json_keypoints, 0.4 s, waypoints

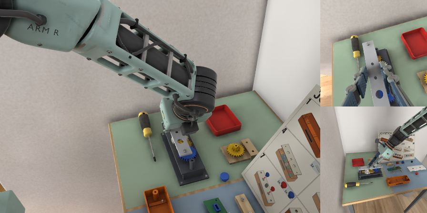R 495 267 128, 0 58 -82, 100 1 0, 31. Base. Camera 362 -263 652, 14 76 -64, 97 -24 -7
{"arm": {"points": [495.4, 197.4, 226.1, 469.9, 266.4, 127.9, 520.6, 266.7, 128.1]}, "base": [0.0, 0.0, 0.000]}

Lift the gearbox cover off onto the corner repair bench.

{"arm": {"points": [397.8, 208.8, 213.8, 379.6, 277.7, 115.7, 414.4, 278.2, 115.8]}}
